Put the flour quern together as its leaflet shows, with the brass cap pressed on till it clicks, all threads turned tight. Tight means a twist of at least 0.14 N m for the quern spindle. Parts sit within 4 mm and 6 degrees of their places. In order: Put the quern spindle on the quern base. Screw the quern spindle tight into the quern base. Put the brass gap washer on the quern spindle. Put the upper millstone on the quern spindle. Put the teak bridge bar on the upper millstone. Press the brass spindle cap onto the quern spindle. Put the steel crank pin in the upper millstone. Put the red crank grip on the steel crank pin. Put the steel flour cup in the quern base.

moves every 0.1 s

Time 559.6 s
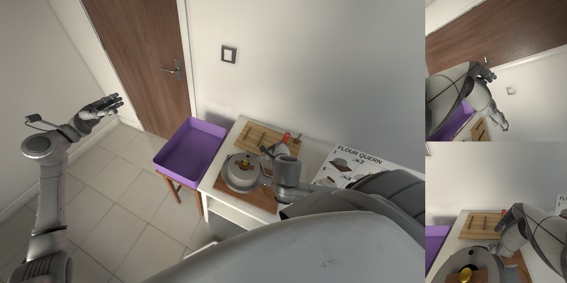C552 R560653353470585543575494565020t514525634i516576635m507547579r489544571e632602273 L414593363590483540534471410104t509510633i525388635m507387635r489387631e398630243

R547511527503515500500e504495497
R547511527503515500500e502498498
R547512528503515501500
R547512528503515501500
R546511527503515500500e491515496
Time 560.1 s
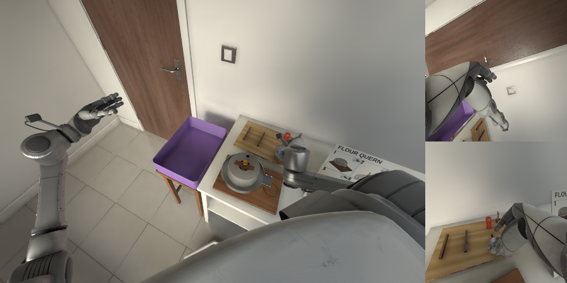C552 R585659368481583553590493543020t514526634i516576635m507547580r489543571e633601271 L414593363590483540534471410104t509510633i525388635m507387635r489387631e397630243

R546511527503515500500
R546512527503515501500
R546511528504515501500e486518506
R546511527503515500500e482522507
R546511527503515500500e483518514
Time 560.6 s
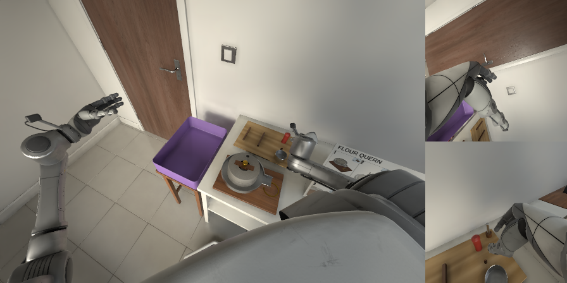C552 R610665383494580560598493519020t514526635i516576635m507547580r489543571e627609272 L414593363590483540534471410104t509510633i525388635m507387635r489387631e397630243

R542515526503515500500e483515520
R536521526503515501500e479516525
R525523521503513501500e474521522
R512522513502509500500e470524515
R503516505501506499500e476520509
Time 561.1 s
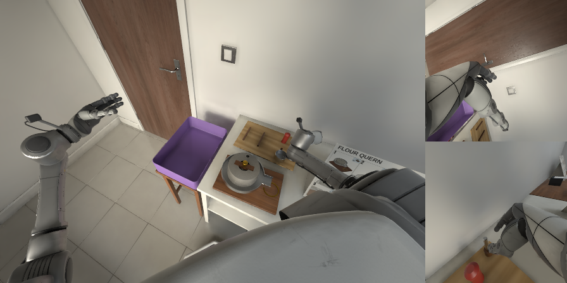C552 R626676395507577563600495496020t514526635i516576635m507547580r489543571e616618281 L414593363590483540534471410104t509510633i525388635m507387635r489387631e397630243

R500507501e487511505
Re495504503
hold
Rt500502500
R499504503
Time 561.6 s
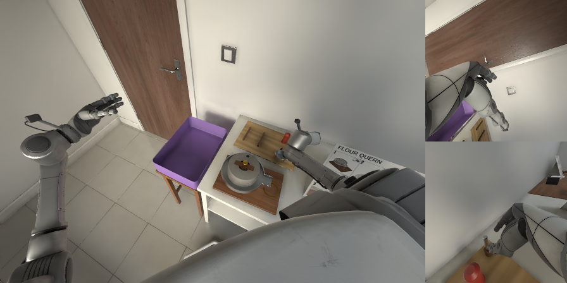C552 R627678396509577563600494493020t514526635i516576635m507547580r489543571e613621282 L414593363590483540534471410104t509510633i525388635m507387635r489387631e397630243

R499511509501500501500t501507499i501494499r500500499
R499514511t500502500i500498500r500500501
R500513509t500503499i500498499r500500501
R500511506t500507498i500493498m500500498r500500498
R500510505t500498500i499500500m500500501r500500499
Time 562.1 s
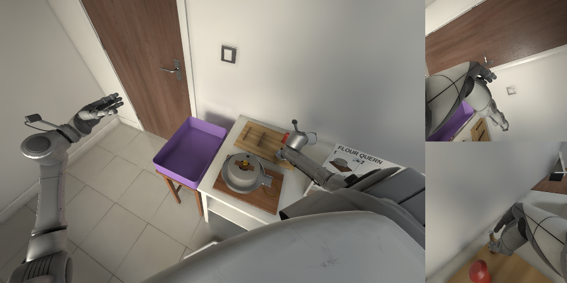C552 R627685401508577564600495493011t516532633i517571634m507547579r489544571e609623287 L414593363590483540534471410104t509510633i525388635m507387635r489387631e398630243

R500506503
Rt499495501r500500501
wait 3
Ri500501500
Rt500504500i500497500
Rt501505500
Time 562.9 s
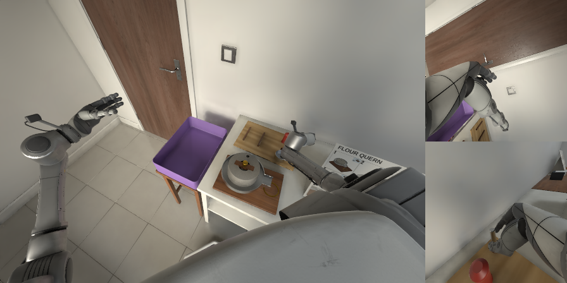C552 R627687402508577564600495493013t515531634i516572635m507547580r489544571e607624289 L414593363590483540534471410104t509510633i525388635m507387635r489387631e397630243

Ri500496500
Rt500504500i500496500
Rt500503500i500496500
Rt500503500i500496500
Rt501503500i501496500
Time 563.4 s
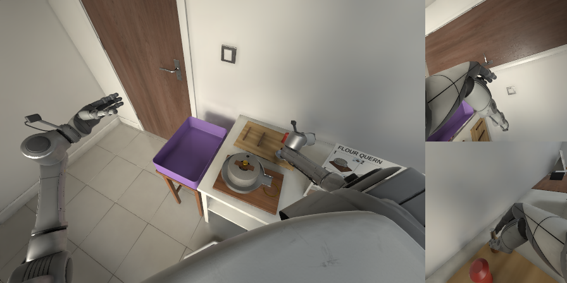C552 R627687402508577564600495493004t516536634i517566635m507547581r489544571e607624289 L414593363590483540534471410104t509510633i525388635m507387635r489387631e397630243

Rt501504500i501496500
Ri501496500
Rt500506498i500494498m499500499
Rt502519493i503481492m500500497r500500498
Rt504531486i506470485m500500496r500500497
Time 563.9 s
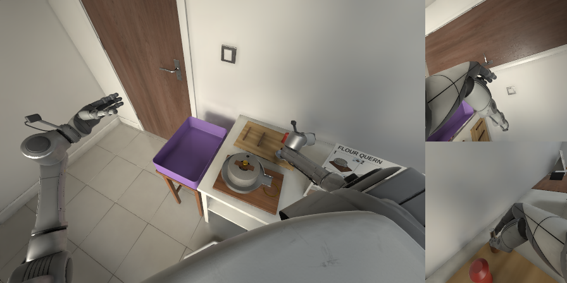C552 R627687402508577564600495493000t517539634i517562635m507547579r489544570e607624289 L414593363590483540534471410104t509510633i525388635m507387635r489387631e397630243

R499494499t504534483i507468483r500500497
R499488499t504534483m500500497r500500497
R500483499t504533484m500500497r500500497
R500482499t504532484i507468483m500500497r500500497e507494500
R499479499500498500500t504532484m500500497r500501497e510492499
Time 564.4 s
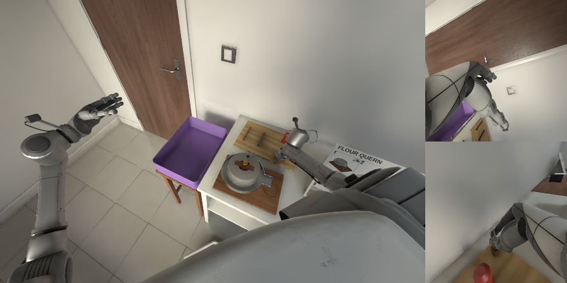C552 R627680402508577564600495494000t517540633i517562635m507548574r489544565e609622288 L414593363590483540534471410104t509510633i525388635m507387635r489387631e397630243

R499474498500496500500t504532484m500500497r500501497e514490496
R493469494500492499500t504532484m500500497r500501497e520487489
R483466488501486500500t504532484m500500497e525483481
R471469482501482500500t504532484m500500497r500501498e525484475
R461476476500481500500t504532484m500501497e520487475
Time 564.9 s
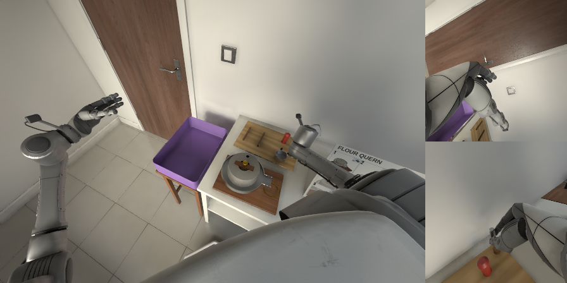C552 R618666397494576564599495515000t517540633i517562635m507548569r489545561e620615279 L414593363590483540534471410104t509510633i525388635m507387635r489387631e397630243

R454483473500481500500t504532484r500502499e516489477
R453485474500481500500t503532484e514489479
R453485474500481500500t503532484e513489482
R453485473500481501500t503532484e512488485
R453485473500481501500t503532484e512487487
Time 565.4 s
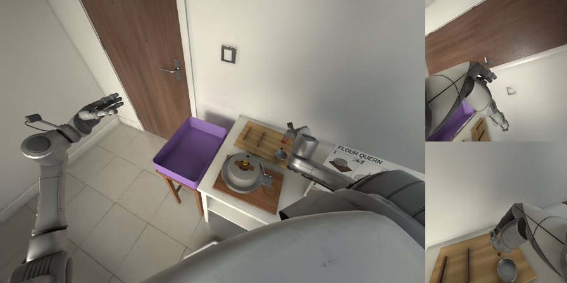C552 R593658383474577559589494546000t517540633i517562635m507549568r489547560e628609269 L414593363590483540534471410104t509510633i525388635m507387635r489387631e398630243

R453485473500481501500t503532484e510488490
R452485473500481500500t503532484e509489493
R453484474500481500500t503532484e509488497
R453485473500481501500t503532484e508488499
R453485474500481501500t503532484e507489502
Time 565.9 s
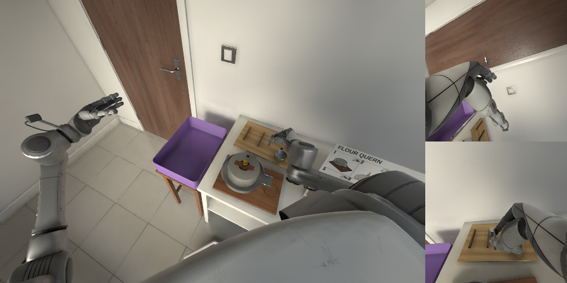C552 R568650370457577547569494572000t517540633i517562635m507549568r489547560e633603265 L414593363590483540534471410104t509510633i525388635m507387635r489387631e398630243

R452485474500481501500t503532484e505491506
R452485474500481500500t503532485e504492509
R456490475500481500500t503532485i507467483e503493510
R461498479500480501500t503532484e502494510
R472508485500482501500t503532484e501496507
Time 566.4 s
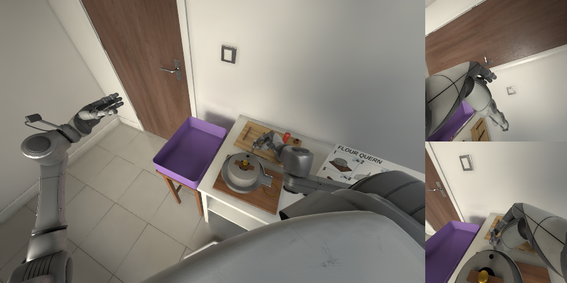C552 R545646358444577531542494591000t517540633i517562635m507549568r489547560e635600269 L414593363590483540534471410104t509510633i525388635m507387635r489387631e398630243

R485516492500486501500t503532484e500498504
R495515496499492501500t503532484e500500501
R499507498t503532484e500500501
R500501498500499500500t503532484
Rt503532484
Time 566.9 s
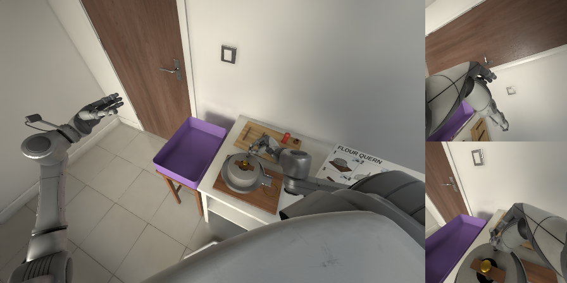C552 R543652356441577524532495594000t517540633i517562635m507549568r489547560e635599269 L414593363590483540534471410104t509510633i525388635m507387635r489387631e398630243

Rt503532484
R500501499500500501500t503532484
R500503500501500502500t503532484
R500504500t503532484
R500504499t503532484
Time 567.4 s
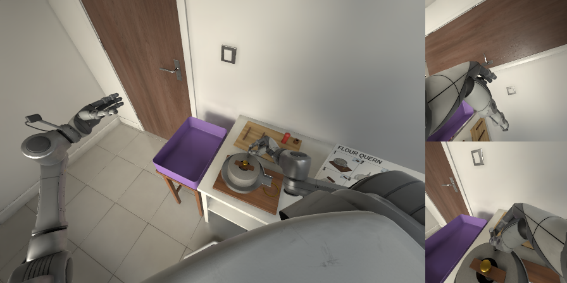C552 R543653356440576525532495594000t517540633i517562635m507549568r489547560e634601267 L414593363590483540534471410104t509510633i525388635m507387635r489387631e398630243

R500504498t503532484
R500504498t503532484
R500504499t503532484
R500504499t503532484
R500504499t503532484
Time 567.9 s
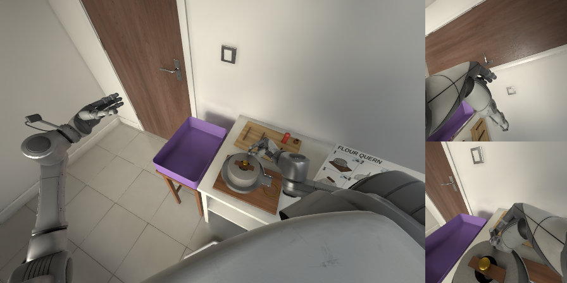C552 R543656356440576525532495594000t517540633i517562635m507549568r489547560e633603266 L414593363590483540534471410104t509510633i525388635m507387635r489387631e398630243

R500504499t503532484
R499505499t503532484
R499505498t503532484i507467482
R500504498t503532484
R500504498t503532484
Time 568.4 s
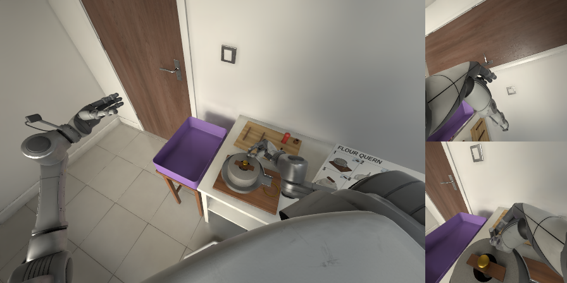C552 R543659356440576525532495594000t517540633i517562635m507549568r489547560e631605265 L414593363590483540534471410104t509510633i525388635m507387635r489387631e398630243

R500503499t503532484
Rt503532484
Rt503532484
Rt503532484
Rt502530486i506468483
Rt501515495i503484494
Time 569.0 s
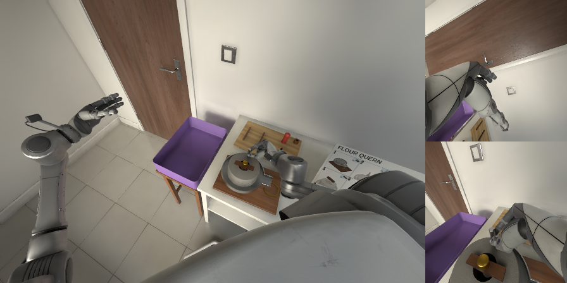C552 R543660356440576525532495594000t517540633i518562635m507549568r489547560e631606264 L414593363590483540534471410104t509510633i525388635m507387635r489387631e398630243

Rt500499500i499500500
Ri499500500
Ri500501500
Rt500500499
Rt500499500i500501500
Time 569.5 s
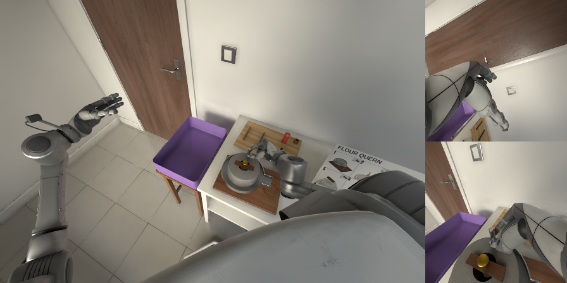C552 R543660356440576525532495594003t516538633i517565635m507549568r489547560e631606264 L414593363590483540534471410104t509510633i525388635m507387635r489387631e398630243

R503493497t499495500i499505500m500500501r500499501
R508483495t499491500i499509499m500499505r500498505e511484501
R511474494501502500500t499493501i499506500m500499504r500497507e514478501
R512469494500505500500m499499507r500498507
R518474501500510501500i500499500m499501505r500499505
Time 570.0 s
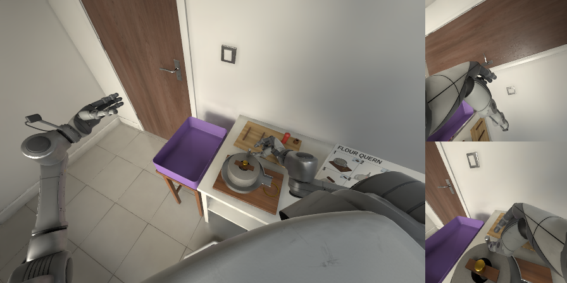C552 R548649355441576528537495593015t515529634i516573635m507547574r489544568e636598264 L414593363590483540534471410104t509510633i525388635m507387635r489387631e397630243

R527485510500515501500i500499500m500501504r500500504
R536499518499518501500m500500502e498504495
R541510524499518500500m500500502e496508498
R544517528500518500500m500500502e493513500
R545519529500519500500m500500502e490516501
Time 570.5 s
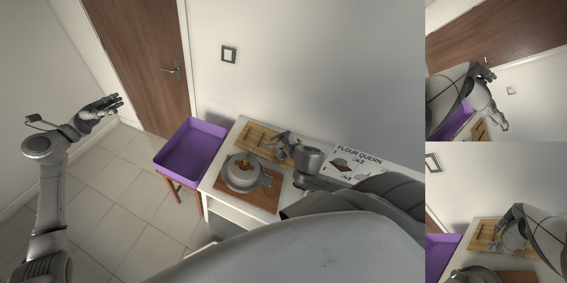C552 R569652367451575544564497577015t515529634i516572635m507548578r489544571e636599261 L414593363590483540534471410104t509510633i525388635m507387635r489387631e397630243

R544519528499519500500m500500502e489517504
R544518528499519500500e488518508
R544519528500519500500m500499501e487519511
R544519528500519500500e486518514
R544519528499519500500m500500501e484518517
